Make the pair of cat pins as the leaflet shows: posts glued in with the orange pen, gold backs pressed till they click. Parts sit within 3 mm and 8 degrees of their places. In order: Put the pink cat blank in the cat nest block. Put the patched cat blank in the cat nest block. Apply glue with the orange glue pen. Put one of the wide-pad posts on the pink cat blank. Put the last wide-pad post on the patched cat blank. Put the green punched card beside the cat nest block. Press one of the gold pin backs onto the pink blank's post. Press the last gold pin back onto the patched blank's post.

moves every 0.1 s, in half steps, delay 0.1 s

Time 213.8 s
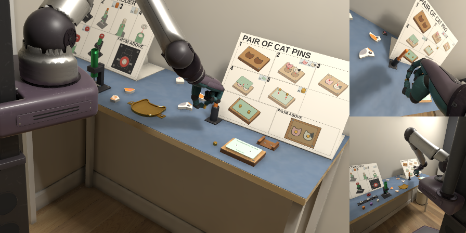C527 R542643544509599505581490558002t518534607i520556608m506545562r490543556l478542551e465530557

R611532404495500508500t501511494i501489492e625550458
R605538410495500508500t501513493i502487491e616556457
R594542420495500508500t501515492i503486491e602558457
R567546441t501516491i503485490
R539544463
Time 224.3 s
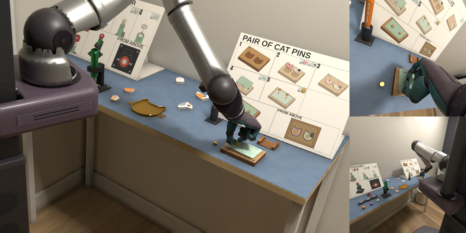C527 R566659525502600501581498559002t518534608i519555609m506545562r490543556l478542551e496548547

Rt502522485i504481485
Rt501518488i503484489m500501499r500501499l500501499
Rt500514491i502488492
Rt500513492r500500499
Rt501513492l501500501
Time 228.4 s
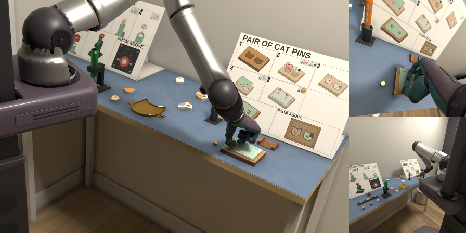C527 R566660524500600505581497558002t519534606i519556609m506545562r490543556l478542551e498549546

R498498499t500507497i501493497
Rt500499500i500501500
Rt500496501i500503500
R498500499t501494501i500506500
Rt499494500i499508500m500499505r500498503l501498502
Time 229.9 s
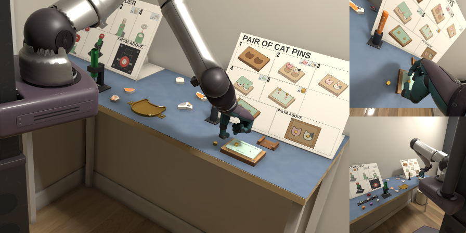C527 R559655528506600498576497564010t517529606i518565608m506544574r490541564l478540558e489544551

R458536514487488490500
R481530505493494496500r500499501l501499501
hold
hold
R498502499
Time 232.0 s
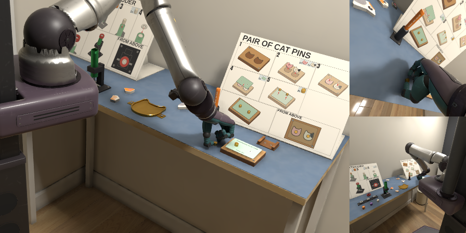C527 R551665531515598490570496572010t517529606i518565608m506544574r490540566l479539560e484554560

hold
Ri501495500
Ri501495500
Rt500501500i501495500
Rt500501500i500495500
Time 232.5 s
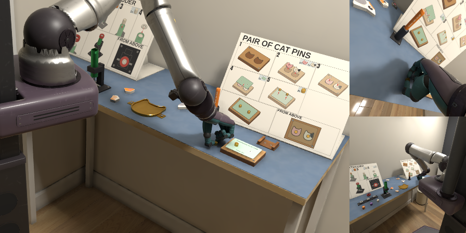C527 R551665531515598490570496572002t517534606i519558608m506544574r490540566l479539560e484554560

Rt500500499i500498499
Rt501505497i501495496m500500497r500500498l500501498
Rt501509495i502491494r500500497l501500497
Rt501510495i502490494m500500497l501500497
Rt501506497i501494497m500500497r500500497l501500497
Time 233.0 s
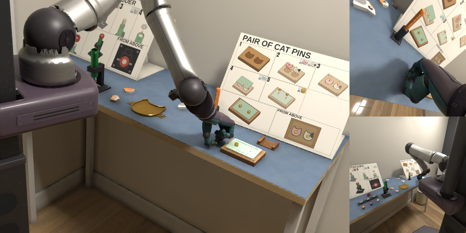C527 R551665531515598490570496572001t518534606i519556608m506544572r490540564l479539557e484554560

Rm500500497r500500497
Rm500500497l500500498
Rt500505497m500500497r500500497l500500498
hold
Ri501494496m500500497r500501497l500501498
hold
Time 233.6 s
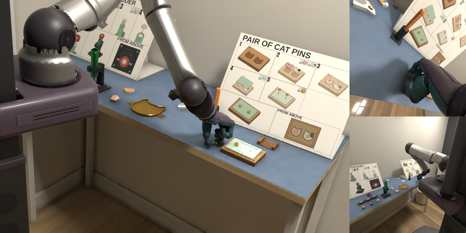C527 R551665531515598490570496572001t518534606i519557608m507544567r491540559l479539553e484554560

R499496497m500500497l500501498
R501480498m500501498r499501499
R506462494e494472494
R529444483500502500500e503460483
R554434470500504500500r500501499l500501499e517458473
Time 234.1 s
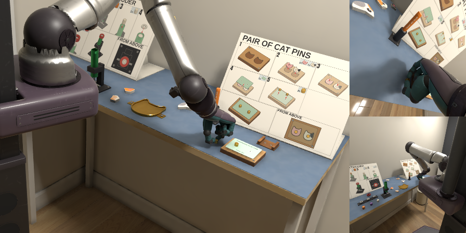C527 R551662531515598490570496572002t518534606i518557608m507545563r490541557l479541551e483552559

R585440454499506502500e542468458
R603450444499508502500e557482450
R610468441499508502500e564498450
R603482444497506501500e562512454
R573504458498504499500t500507496i502493495r500501500e553526464
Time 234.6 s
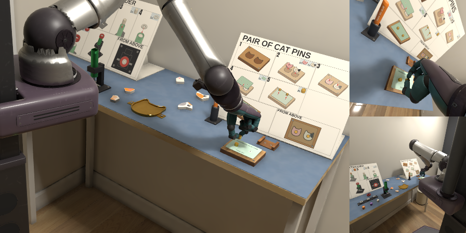C527 R568652522514598489573497568002t518534606i518557608m507545563r490542556l478542551e491547552

R545518474t500508496i502491495e536528480
R517522487t500507497i502493496m500500499e519524493
Rt500505497i501494496
hold
hold
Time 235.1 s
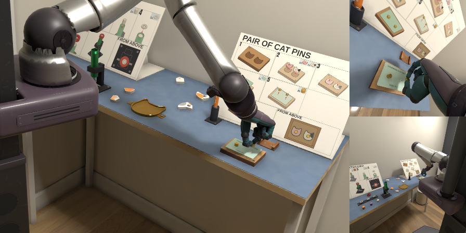C527 R576655518514598488574498568002t518534606i520557608m507545562r490543556l478542551e498551547

hold
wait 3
R497506501
R494512501
R494514501
R496512500
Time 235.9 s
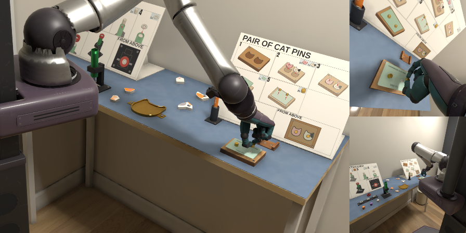C527 R576656518514598488574498568002t518534606i520557608m507545562r490543556l478542550e498552547

R498510499
R498510499
R498510499
R498510499
hold
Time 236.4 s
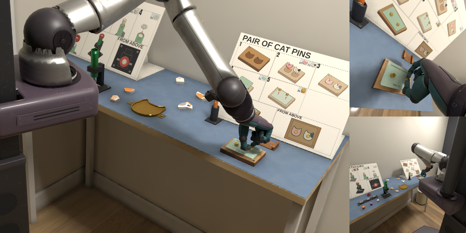C527 R575658518514598488574498568002t518534606i520557608m507545562r490543556l478542550e498553548

hold
hold
hold
R498502499t501506497i500493496m500500501
R498506499t501509496i501491495
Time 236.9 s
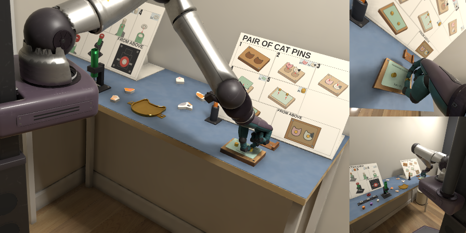C527 R575659518514598488574498568002t518534606i520557608m507545562r490543556l478542550e498554547

R498508499t501509495
R499508497t501511494i502488494
R498508499
R498512499t501514493i502486492
R498514499t501516491i503484490
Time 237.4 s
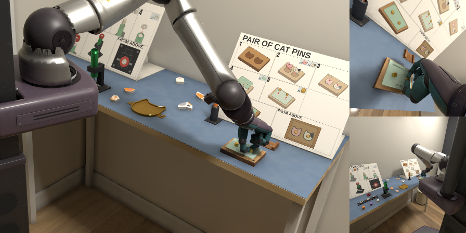C527 R575660518514598488574497568002t518534606i519557608m507545563r490543556l478542550e499554547

R498516499t502518490i504482489
R497516498t503520488i504480486
Rt503522486i505478484
Rt503523485
hold
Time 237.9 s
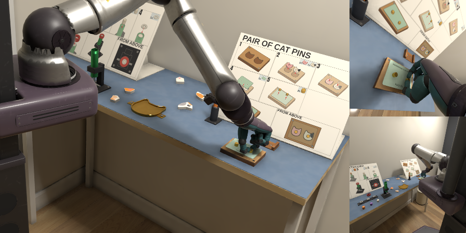C527 R575661518515598488574497568002t518535606i518557608m507545563r490543556l478542550e499555547

Ri505477484
hold
hold
R498508499
R498500499t502518490i504482489
Rt501506497i501493497
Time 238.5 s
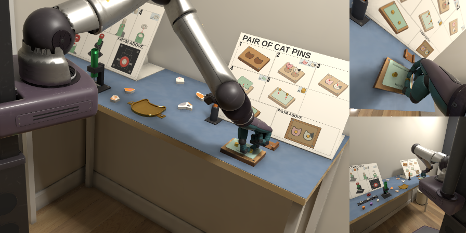C527 R575660518515598488574497568002t518535606i519557608m507545563r490543556l478542550e499555547

R497500498t500499500i500501500
Rt500496501i500503500
Rt500495501i500505500
Rt500496500
Rt500500499i499504499m500499504r500499502l500499503
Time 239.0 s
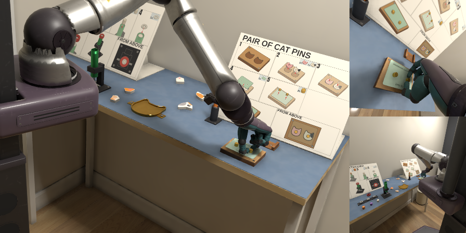C527 R575661518514598488574498568008t518530607i518560608m507545563r490543556l478542550e499554547

Ri499502500m500498507r500498506
R501494498t500501500m500498507r500499505l501498506
R501480498m500500506r500499503l500499503
R498460499m500501504r500500502e488480504
R494434499503500492500r500500502l500500502
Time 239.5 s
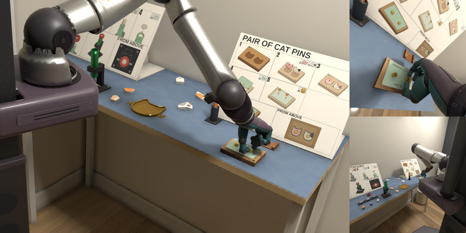C527 R575659518514598488574498568008t518531606i518563608m507543572r490541562l478539556e499554547

R488416497505500484500t499494500i499506499m500500502r500500502
R483416494507502474500t498487502i498514500r500500502
R475428494509500463500r500500502l500500502
R472440492509500459500t498492501
R471448494510500454500t499497499i500502499r500499501e469504528
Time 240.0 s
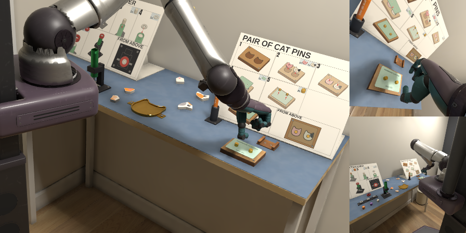C527 R573645518528596492572484567026t516519608i516576608m507543574r490541565l478539558e493545549

R473452490509500456500t500499499r500499501l501500501e474512526
R475458491507500458500
R482466491507500466500
R485474493504500474500
R492484495
